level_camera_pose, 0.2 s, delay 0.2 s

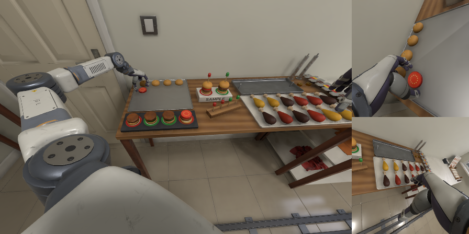R 460 210 276, 0 100 0, 61 0 79, 96, tips 15 -12 123, 21 106 124, 4 106 125, -13 107 122, -28 104 102. L -220 437 674, 0 100 0, -66 0 -75, 68, tips 15 -5 124, 24 -88 126, 7 -88 125, -9 -41 66, -21 -39 60. Base. Head 38 47. Camera 473, 0 73 68, 100 0 0
R615552319500600500561500579096t500500500i500500500m500500500r500500500l500500500 L445609419500600500434500425068t500500500i500500500m500500500r500500500l500500500 B500500500 E500500

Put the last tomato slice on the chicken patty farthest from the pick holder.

L445611419500600500434500425067t500497500i500502500m500502500
